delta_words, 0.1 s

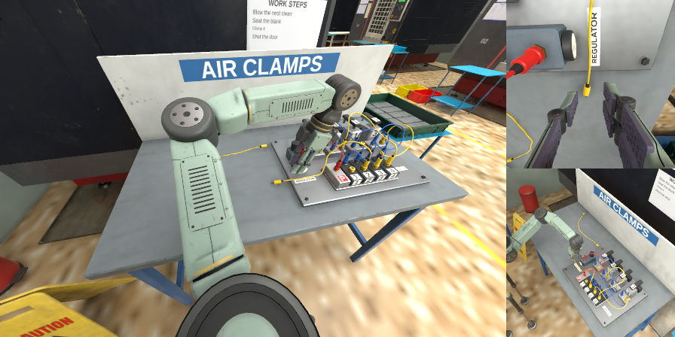R 145 390 424, -28 96 -3, 17 2 -98, 34. Base. Head -4 44. Camera 490, 0 69 72, 100 0 0

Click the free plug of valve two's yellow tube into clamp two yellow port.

R left 27 down 29 away 1 tipnear 1 cw 6 tipleft 5 close 9 B500500500
